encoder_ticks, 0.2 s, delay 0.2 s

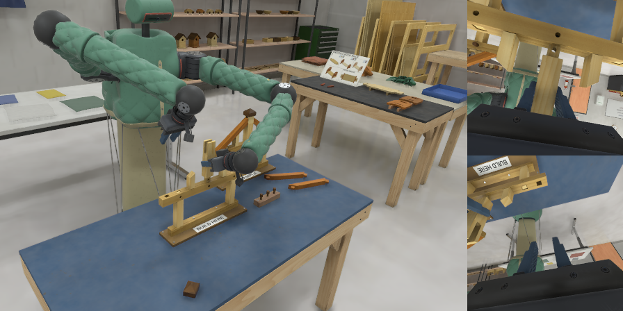R joints 118 18 -125 81 -41 102 30, 777 -72 1154, -55 -19 -82, 32 -95 0, 30. L joints 87 32 -100 81 -30 105 69, 731 97 1020, -86 -30 -41, 33 -94 0, 35. Torso joints 693. Base. Camera 1867 -348 1651, -81 39 -44, 40 91 8
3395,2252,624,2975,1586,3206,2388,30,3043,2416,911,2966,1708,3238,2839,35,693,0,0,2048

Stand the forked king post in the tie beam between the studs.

3395,2252,624,2975,1586,3207,2387,30,3045,2412,896,2964,1701,3232,2825,25,693,0,0,2048
